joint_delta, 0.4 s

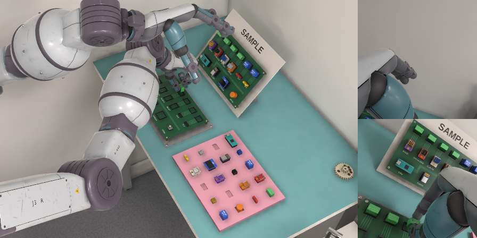R joints 53 6 -34 59 -3 -76 57, 889 -114 876, 1 -1 -100, 86 -50 1, 0, tips 22 43 153, 24 72 155, 9 55 87. L joints 62 -1 -50 97 15 -70 83, 709 -326 1266, 21 -72 -66, -97 -10 -21, 119, tips 21 14 152, 30 -130 154, 6 -130 154. Torso joints 568. Base. Camera 35 -747 1988, 51 38 -77, 60 -80 0

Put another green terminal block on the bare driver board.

R481507482521466521533500t501503499i501497499m500500500 L499500500499500501500500t500500500i500500500m500500500 B500500500
